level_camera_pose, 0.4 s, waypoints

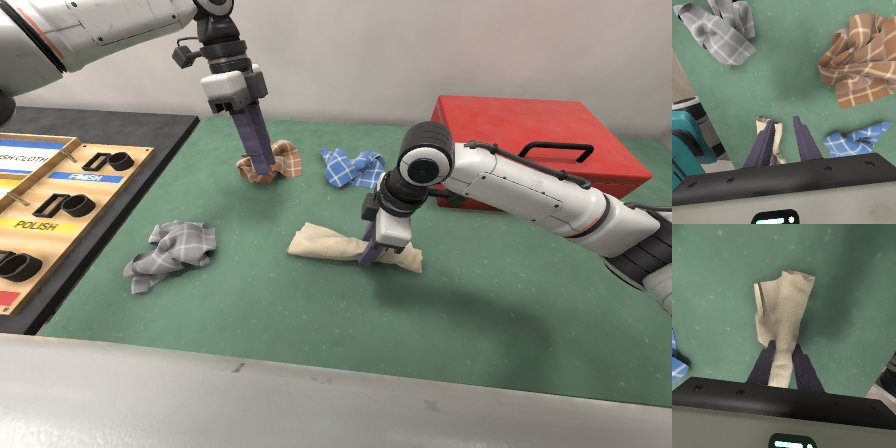R 64 442 246, -18 98 2, -12 0 -99, 32. L -148 327 389, 14 96 -26, 11 25 96, 34. Base. Head 6 54. Camera 1267, 0 81 58, 100 0 0
R516610311482598502488500401032 L463582347514596474511525596034 B500500500 E500500

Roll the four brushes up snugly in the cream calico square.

R516608311483599502488500401060
